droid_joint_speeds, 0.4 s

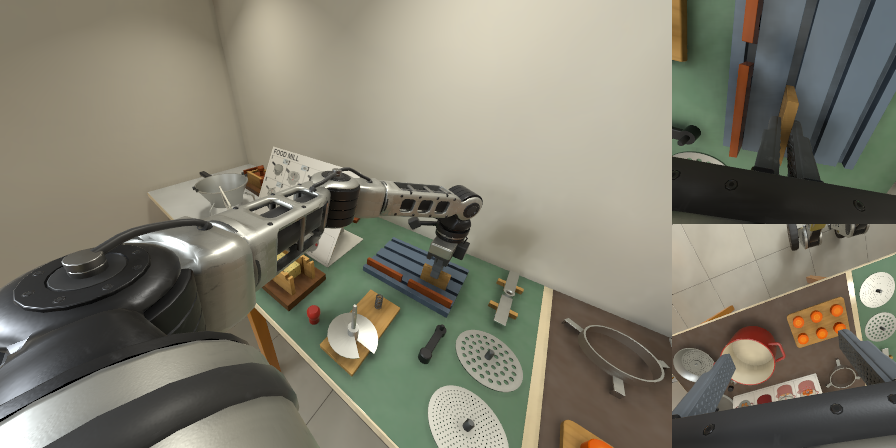R joints 10 130 22 108 -40 103 -151, 282 -321 432, 0 0 -100, 0 100 0, 110. L joints 81 24 -93 54 87 -80 -52, 581 202 63, 0 0 -100, 99 14 0, 9. Torso joints 472. Base. Head 48 34. Camera 99 66 502, 55 62 -56, 74 -67 0

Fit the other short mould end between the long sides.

[0.00, -0.01, -0.01, 0.03, -0.01, -0.02, 0.01, 0.00, 0.22, 0.17, 0.03, 0.27, 0.10, -0.21, 0.19, 1.00, 0.009, 0.000, 0.000, 0.000, 0.00, 0.00]
